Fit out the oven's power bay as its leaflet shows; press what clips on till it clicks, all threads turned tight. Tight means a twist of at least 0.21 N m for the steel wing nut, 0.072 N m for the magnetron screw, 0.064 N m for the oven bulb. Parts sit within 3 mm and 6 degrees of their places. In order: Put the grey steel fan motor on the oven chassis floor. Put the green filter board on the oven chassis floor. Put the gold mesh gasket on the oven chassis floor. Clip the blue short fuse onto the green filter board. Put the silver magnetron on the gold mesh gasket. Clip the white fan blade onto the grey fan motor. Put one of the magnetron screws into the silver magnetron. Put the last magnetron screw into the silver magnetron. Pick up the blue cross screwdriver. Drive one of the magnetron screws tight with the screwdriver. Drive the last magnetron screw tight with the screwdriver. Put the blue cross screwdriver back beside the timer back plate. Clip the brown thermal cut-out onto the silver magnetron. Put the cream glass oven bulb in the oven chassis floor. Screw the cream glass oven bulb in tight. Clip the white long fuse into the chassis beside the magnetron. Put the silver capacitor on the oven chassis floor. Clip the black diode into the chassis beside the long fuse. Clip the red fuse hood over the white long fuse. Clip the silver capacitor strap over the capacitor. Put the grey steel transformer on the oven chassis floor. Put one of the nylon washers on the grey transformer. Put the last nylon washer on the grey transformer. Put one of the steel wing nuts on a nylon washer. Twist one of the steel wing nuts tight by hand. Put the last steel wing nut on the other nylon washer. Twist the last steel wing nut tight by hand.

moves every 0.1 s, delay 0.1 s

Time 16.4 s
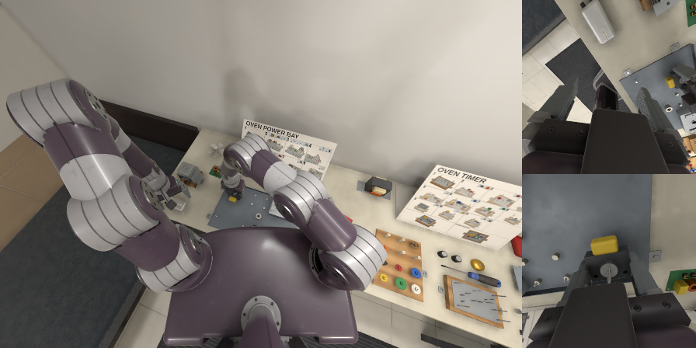C561 R475719342501600500406500533060e498601313 L422680316500600500588500547094e431554298

R501500498
R502501498
R502503498
R502499498
hold
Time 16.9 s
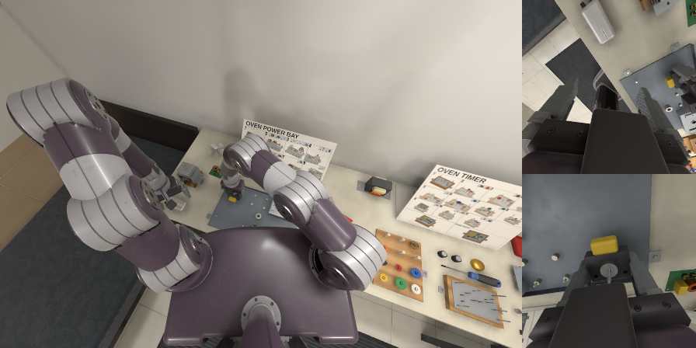C561 R474719342501600500406501533060e498601313 L422680317500600500588500547094e431554298

R501498499
hold
L501500497
hold
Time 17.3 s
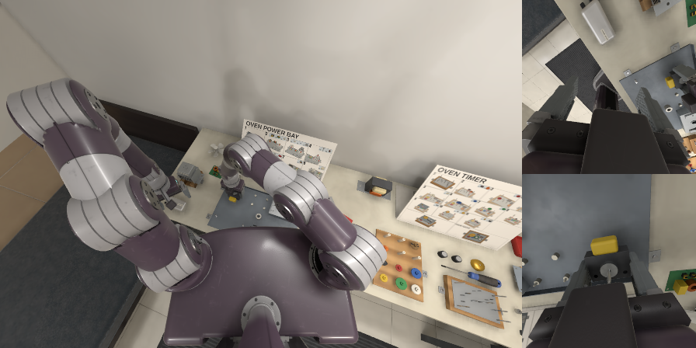C561 R474719342501600500406500533060e498601312 L422680316500600500588500547094e431554297

hold
hold
R502500499
R502500498
R502499498
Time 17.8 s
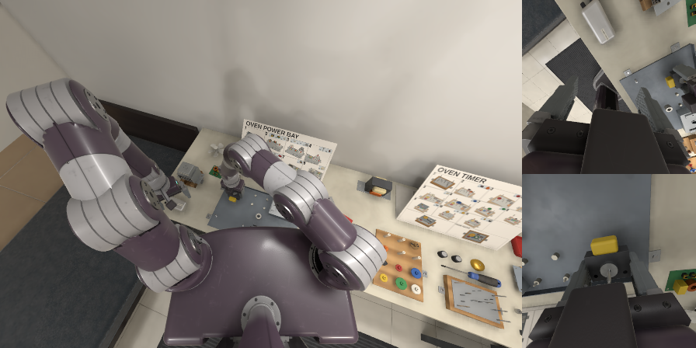C561 R474719342501600500406500533060e498601313 L422680316500600500588500547094e431554298

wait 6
R502500498
hold
hold
R501500498
R502500498
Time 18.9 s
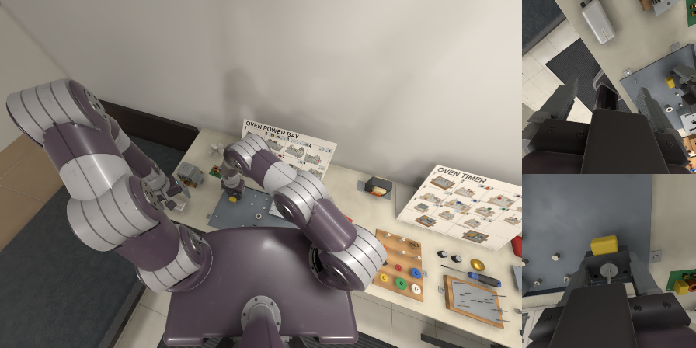C561 R475719342501600500406500533060e498601313 L422680316500600500588500547094e431554298

hold
hold
R502500499500500500500
R501502499
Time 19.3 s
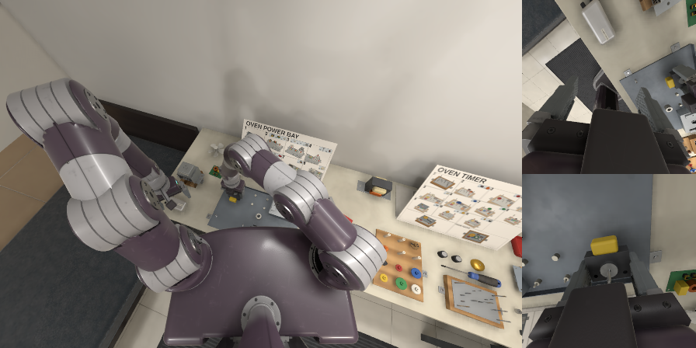C561 R475719342500600500406500533060e498601313 L422680316500600500588500547094e432554298

R501503499
R502504498
R502504498
R502504498
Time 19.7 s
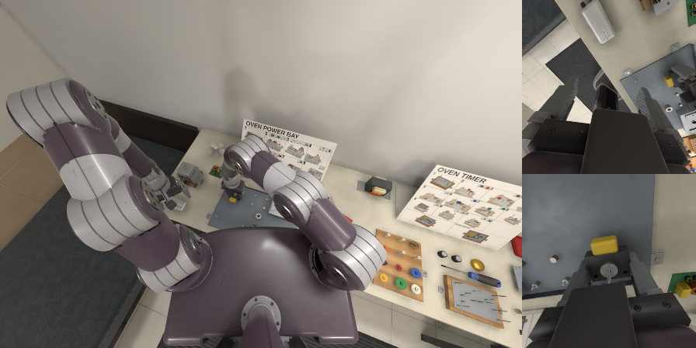C561 R475721342500600500406500533060e498603313 L422680316500600500588500547094e431554298

R502504498
R502505498 L501500497
R502505498
R502504498
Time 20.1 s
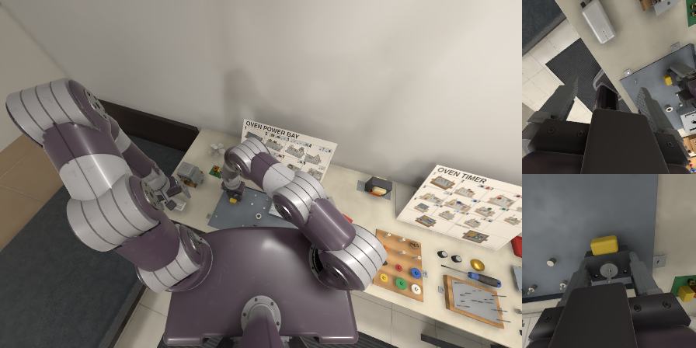C561 R475724342500600500406500533060e498605313 L422680316500600500588500547094e431554297

R502503498
R502502498
hold
hold
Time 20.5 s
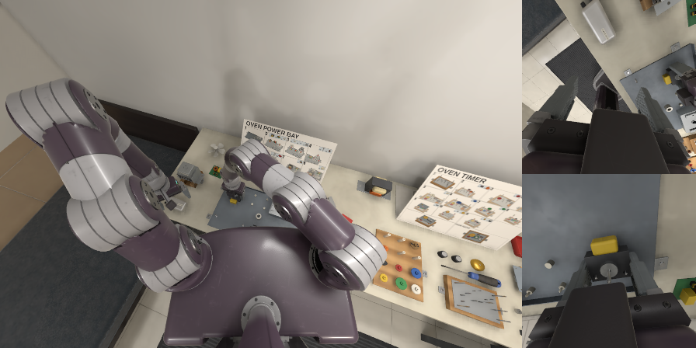C561 R475725342500600500406500533060e498607313 L422680316500600500588500547094e432554297

R502498498500500500500
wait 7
R502500498500500500512
hold
R502499498
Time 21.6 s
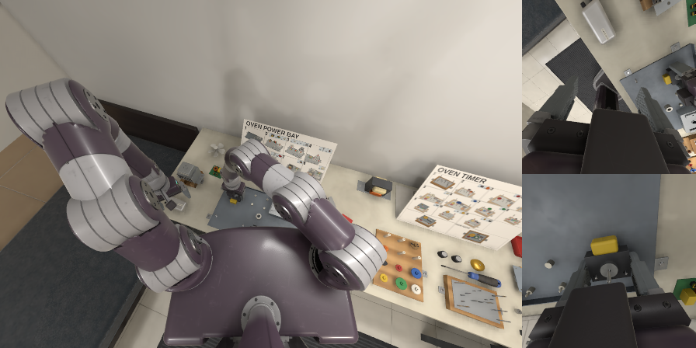C561 R475725342500600499406500533072e498607313 L422680316500600500588500547094e431554297

hold
R501500498
hold
R501499498
R501491499501500500500
R501482499
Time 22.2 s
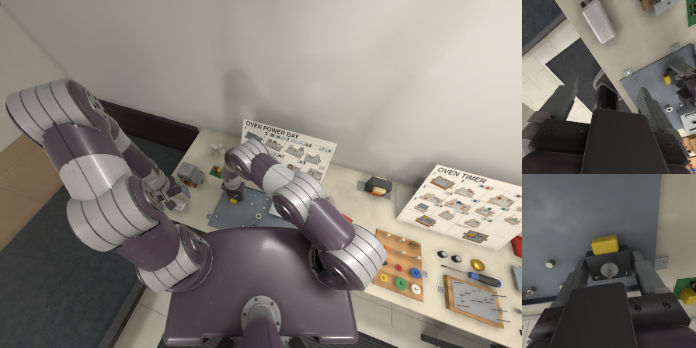C561 R475724342500600499406501533072e498606313 L422680316500600500588500547094e431554297

R502476499
R503475498500501500500
R510477497500508500500
R519481495500515500500 L501501500500501500471
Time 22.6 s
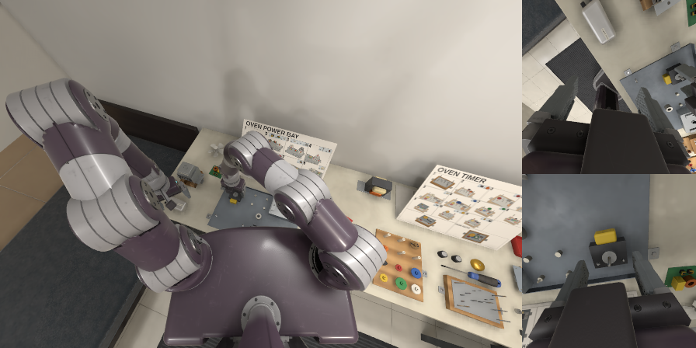C561 R475715342500600500406500533072e499597312 L422680316500600500588500547094e431554298

R528485493500521500500 L505506508500504500500
R534488492500526499500 L509511517500508500500
R536489492499530499500 L512516527501512500500
R536490493499533500500 L515520534501515500500
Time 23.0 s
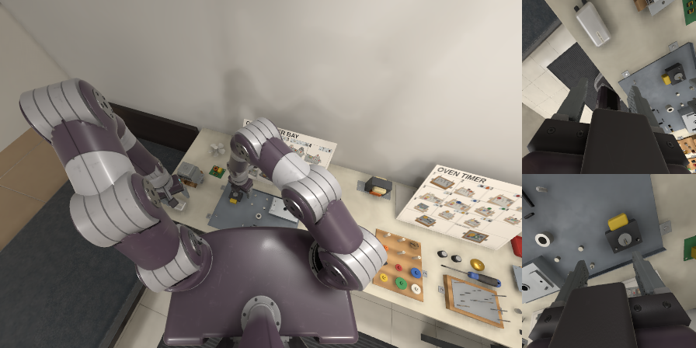C561 R486708340500600501420499560072e504587313 L424682320500600499591500542065e432556302

R538490492500535500500 L517523538501517500500
R540490490500535499500 L518523540501518500500
R541489490500534499500 L518523540501519500500
R542489490500534499500 L518523541501519500500
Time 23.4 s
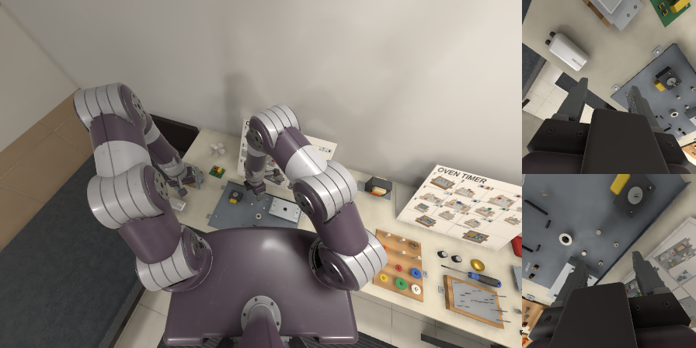C561 R501703336499600501459499591072e513579314 L430692337500600499598500519065e437566313

R543489490499535499500 L518524541501518500500
R543489490499535499500 L518524541501518500500
R542490490500534499500 L518524541501519500500
R542490490500534499500 L517523540501519500500
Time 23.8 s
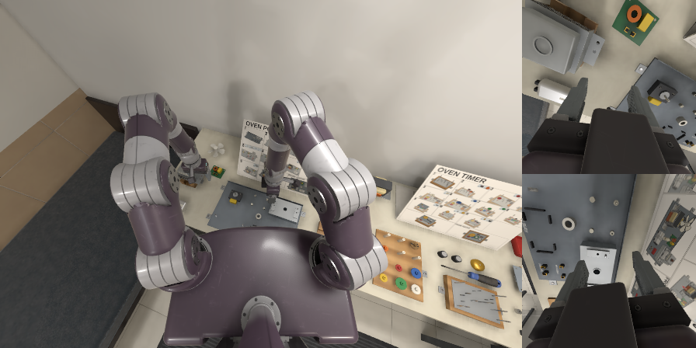C561 R519697332499600500510500599072e525572316 L437702355500600499600500491065e443580324

R543489489500535499500 L516521537502517499500
R543489489500535500500 L515519533502515499500
R542489490500534500500 L512515525501512500500
R541489491499534500500 L508510517501508500500
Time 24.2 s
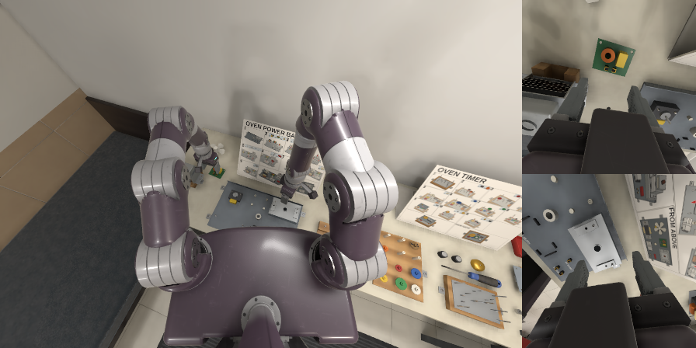C561 R537692328499600501558500581072e539566315 L444712372500600499594499466065e448594331

R541489490499535500500 L504505508502504500500
R542490489500535500500e535495497
R542490488500534500500e535495497
R542490488500534500500e533495497
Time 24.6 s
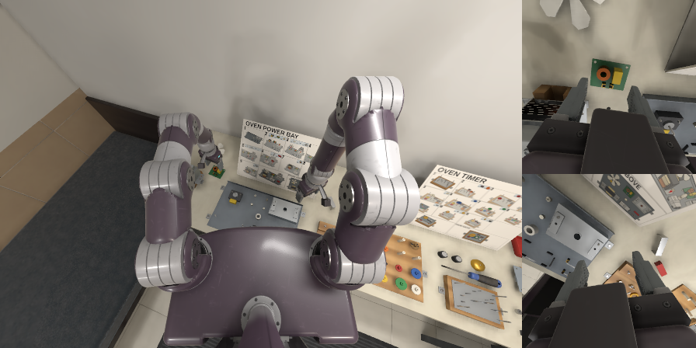C561 R554687325500600500591500542072e554560311 L446714377500600500591500459065e450599332

R541490489500535501500e532495496 L500499499500500500500
R541490491500534501500e531497493 L500501498
R540490491500533501500e527498493
R537491490500530500500e523499494
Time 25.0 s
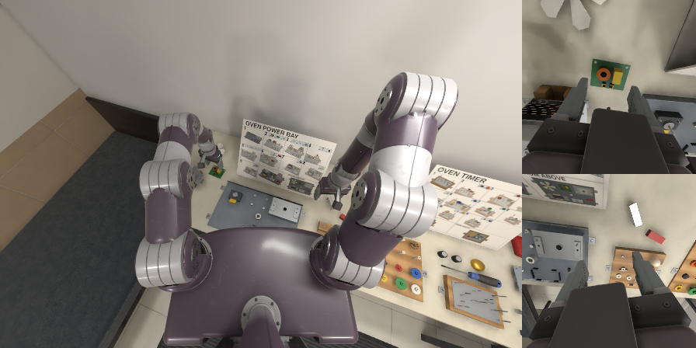C561 R574681321500600500599500485072e571555303 L446715377500600500591500459065e449600332

R529493492500524500500
R521496494500517500500
R512498497500509500500
R504500498500503500500
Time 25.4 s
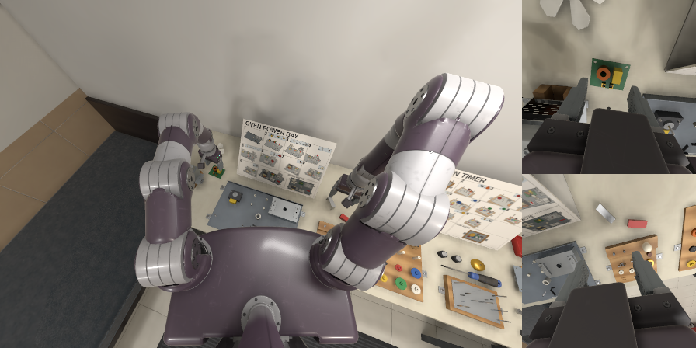C561 R584678318500600500590500456072e576553299 L446714377500600500591500459065e449599332

hold
hold
hold
hold
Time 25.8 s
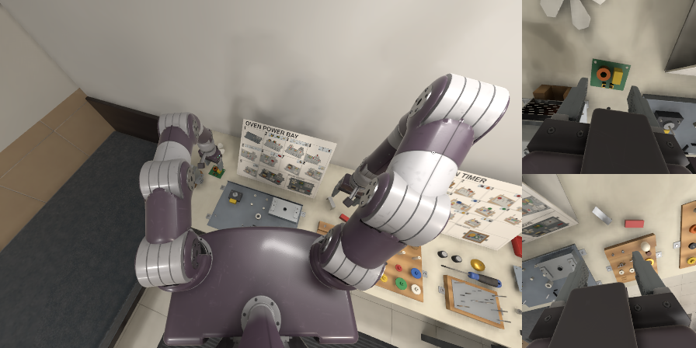C561 R585678318500600500589500454072e576553299 L446715377500600500591500459065e449599332

hold
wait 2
L500507499
L500514500
L500517499
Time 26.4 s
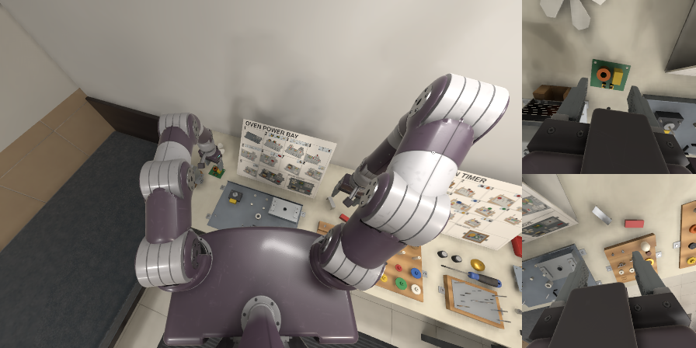C561 R585678318500600500589500454072e576553299 L446716377500600500591500459065e449601332

L500517498
L500516498
L500513498
L500510497
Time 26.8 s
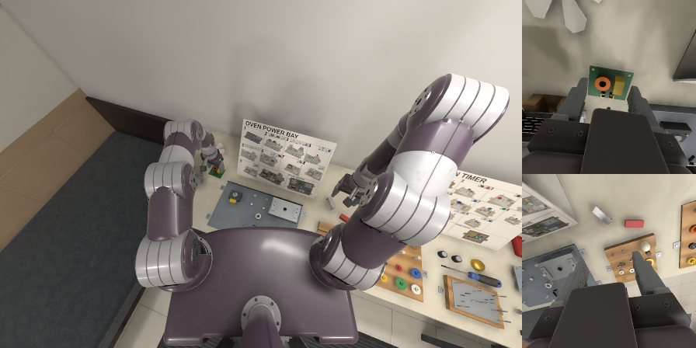C561 R585678318500600500589500454072e576553299 L446723378500600499591500459065e449608333

L500507497
hold
hold
L500500498501500500460
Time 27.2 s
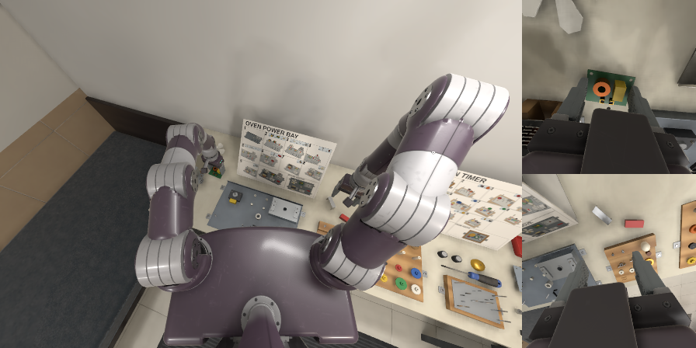C561 R585678318500600500589500454072e576553299 L446726378500600500591500459065e449611333

L500500498501500500460
L500499497500500500460
L500499497500500500490
L500499497500500500490
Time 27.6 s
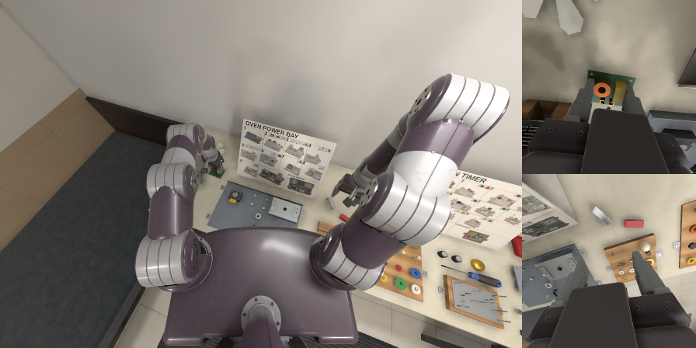C561 R585678318500600500589500454072e576553299 L446726378500600500591500459046e450611333

L500500497500500500490
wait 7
L499500497
hold
hold
hold
L502489495
L506478493
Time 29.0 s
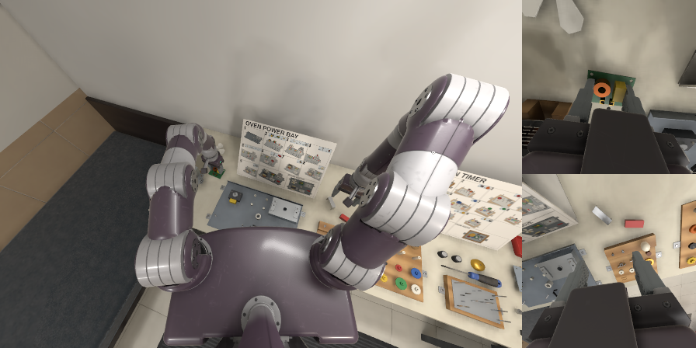C561 R585678318500600500589500454072e576553299 L446726377500600500591500459046e449611333

L516474486
L526475478500499500500
L535480471
L541486468499498499500
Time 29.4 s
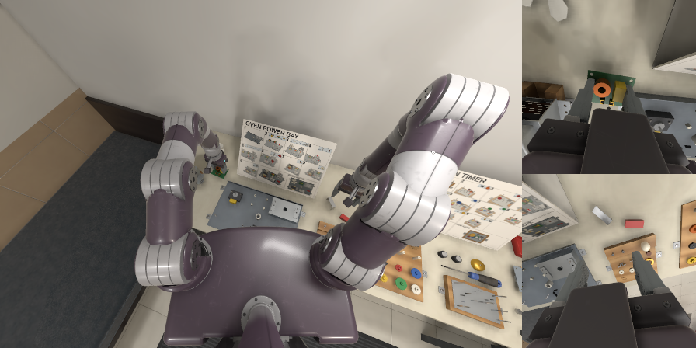C561 R585678318500600500589500454072e577553299 L454715371499600501592501460046e454598332

L543489466499498499500
L543491465
L543491465499499499500
L543491465499498499500
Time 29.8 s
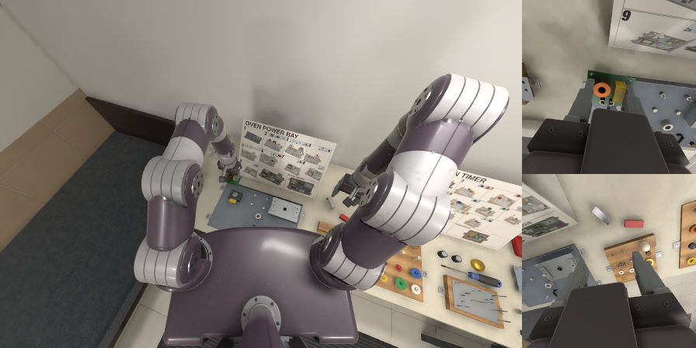C561 R585678318500600500589500454072e576553299 L472710357500600501592501462046e466588327

L543491464
L542492464500498500500
L542495465500498500500
L541502466
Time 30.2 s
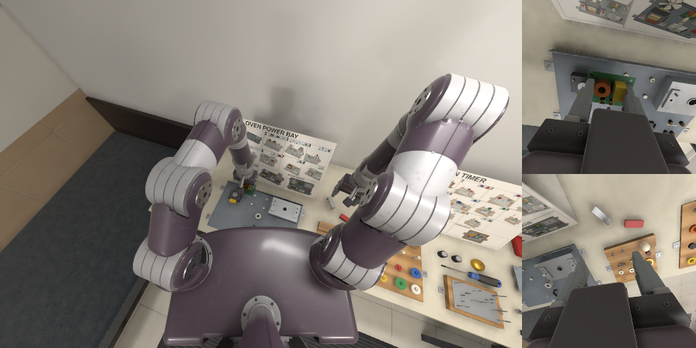C561 R585678318500600500589500454072e576553299 L490706343500600501594501465046e481581320

L531516474499499500500
L518528483
L508530491
L502524497
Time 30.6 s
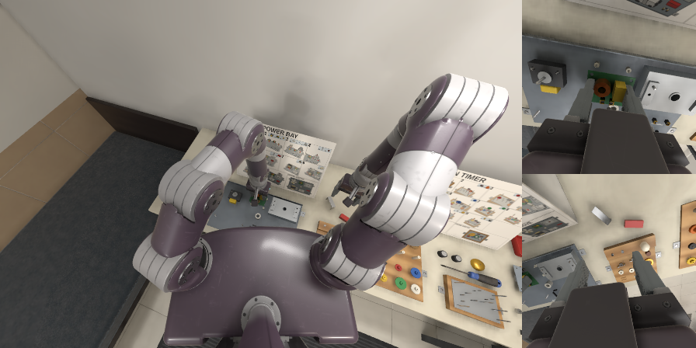C561 R585678318500600500589500454072e576553299 L502715334499600499594501466046e493589317

L499513498501500499500
L499504498
hold
hold
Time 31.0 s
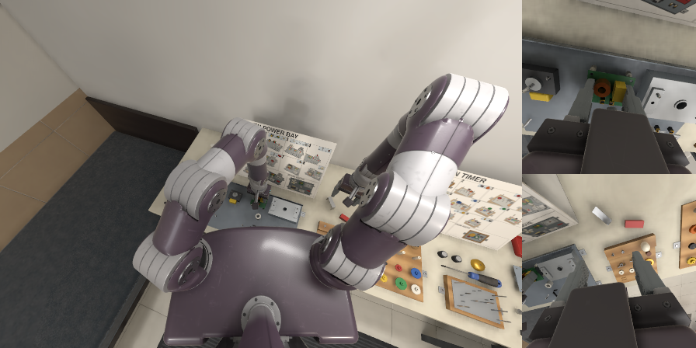C561 R585678318500600500589500454072e576553299 L502718334500600500594500466046e494592317

hold
hold
L498502499
L498504499
L499505499
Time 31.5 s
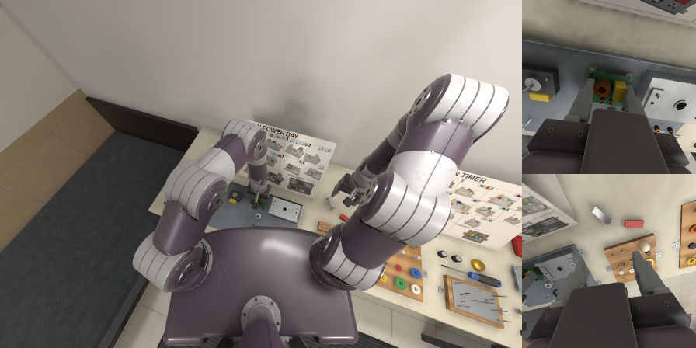C561 R585678318500600500589500454072e576553299 L502718334500600500594500466046e494592317

L499505499
L499505498
L499505498
R499501497 L499499498
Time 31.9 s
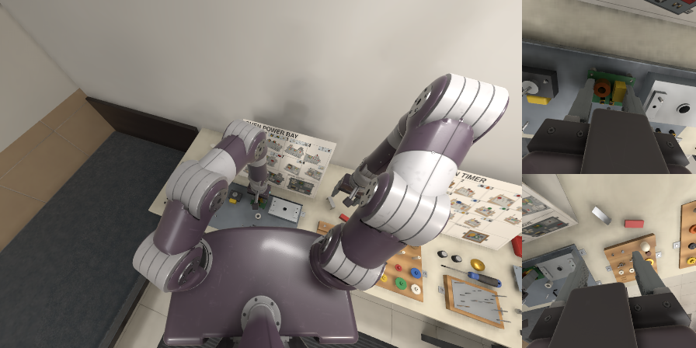C561 R585678318500600500589500454072e576553299 L502721334500600500594500466046e494594318

hold
hold
L499500498
hold
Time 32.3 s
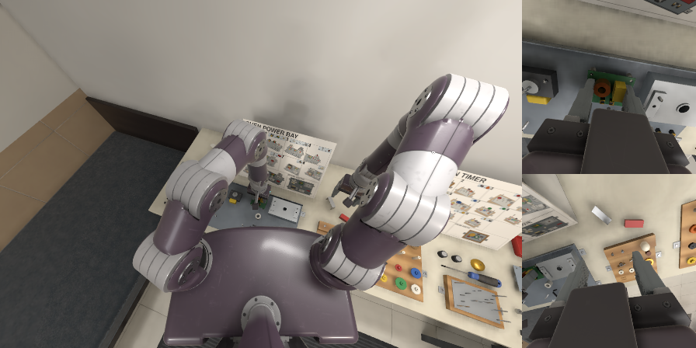C561 R585678318500600500589500454072e576553299 L502720334500600500594500466046e494594318

hold
L498501499
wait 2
L499501499
hold
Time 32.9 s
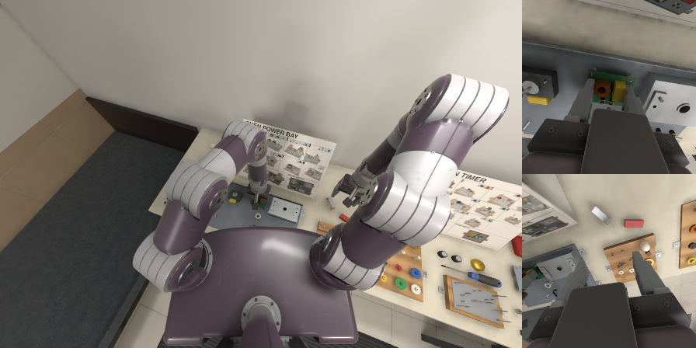C561 R585678318500600500589500454072e576553299 L502720334500600500594500466046e494594318

L499500500
hold
L499501499
L499502499
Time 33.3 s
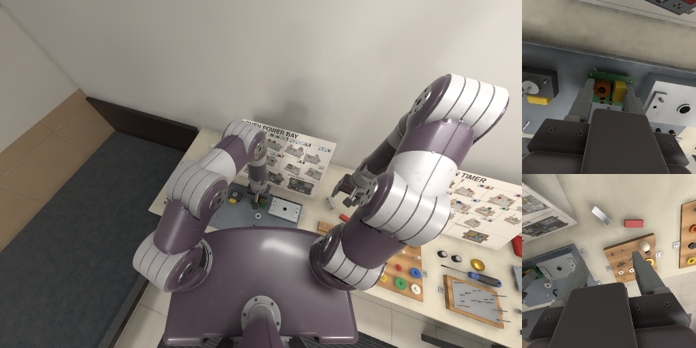C561 R585678318500600500589500454072e576553299 L502720334500600500594500466046e494594318

L500503499
L500504499
L499505499
L499505499
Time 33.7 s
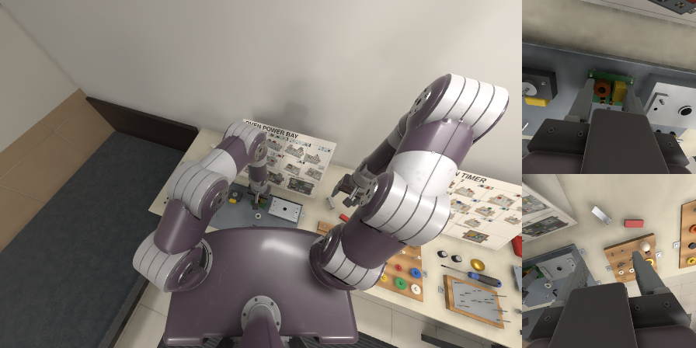C561 R585678318500600500589500454072e576553299 L502722334500600500594500466046e494595318

hold
R499501498 L499500498
hold
hold
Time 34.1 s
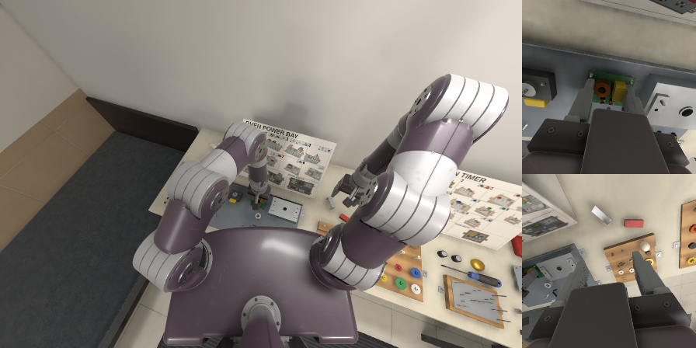C561 R585678318500600500589500454072e576553299 L502722334500600500594500466046e494595318

hold
hold
hold
R500504506500499500482 L499501499500500501513
R501509516
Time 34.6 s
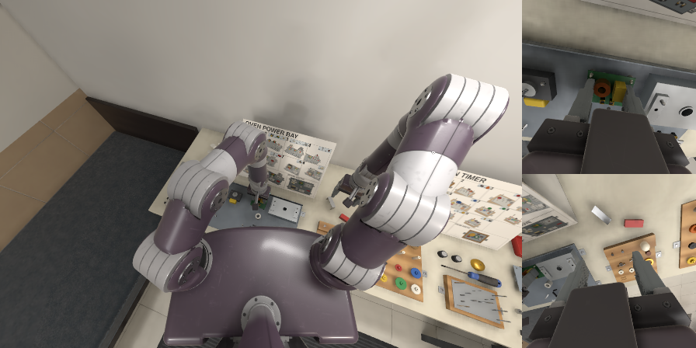C561 R585679318500600500589500454072e576553299 L502722334500600500594500466049e494595318

R502513525500498500500
R503514531501497500500 L499499499
R503514532 L498490498
R502513529501498500500 L498480497
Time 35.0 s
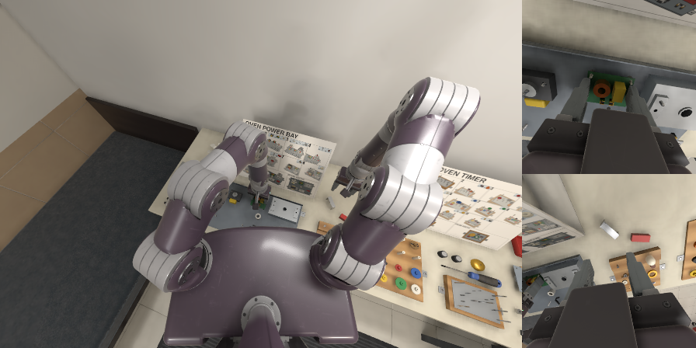C561 R586684330500600500590500457054e576559306 L502721334500600500594500466059e494595318

R501510522501498500500 L495472497
R501507515 L488469496500499500500
R500503507501499500500 L473471493500493500500
R499501501 L459475490500487500500
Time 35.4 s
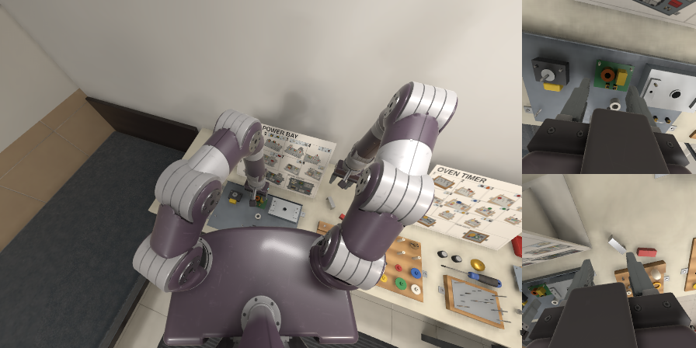C561 R587688340500600500591500459054e576566312 L496707333500600500595500470059e488581315

L451479488500484501500
L448482487500484501500
L447483487500484501500
L447484487500485501500
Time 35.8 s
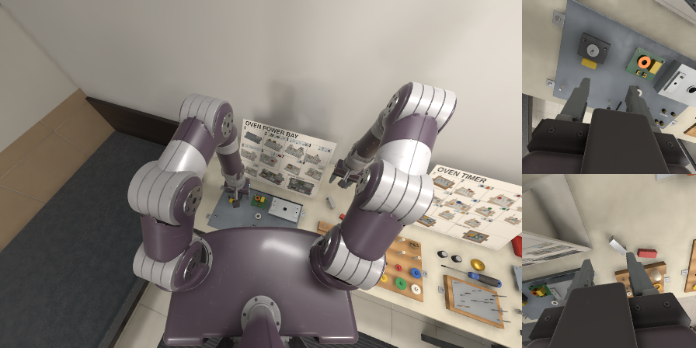C561 R588688340500600500591500459054e577566312 L478699329501600501599499490059e477573315

L448484487500485501500
L448483487499485501500
L448482488499485501500
L448483489500484500500
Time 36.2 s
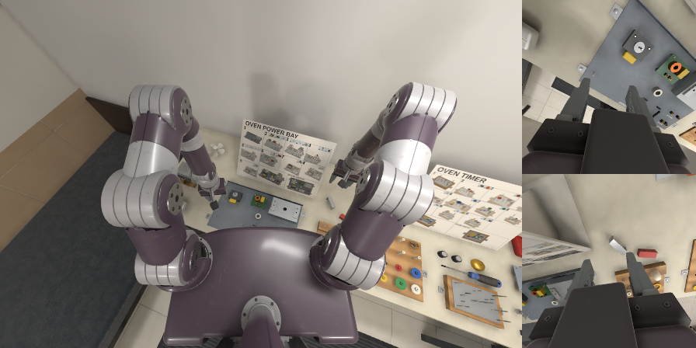C561 R588688340500600500591500459054e577566312 L457692324500600500599500512059e458565313

Re498508509 L448483489500484500500e461490485
L448482489500485500500
L452483489500486499500
L456485488499487500500
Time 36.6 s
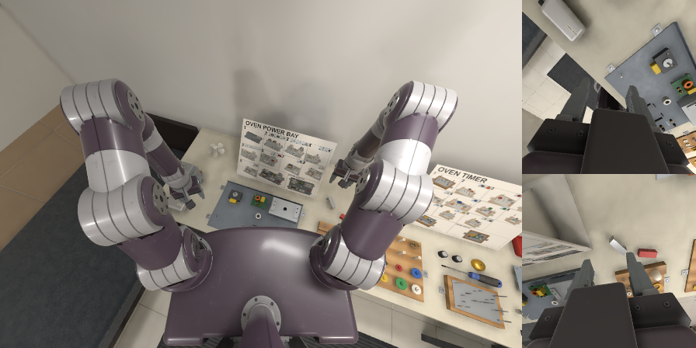C561 R588688340500600500591500459054e577565313 L435683320500600501594500535059e441557304

L465489490500490500500
L474492492500493500500
L486496496500496500500
hold
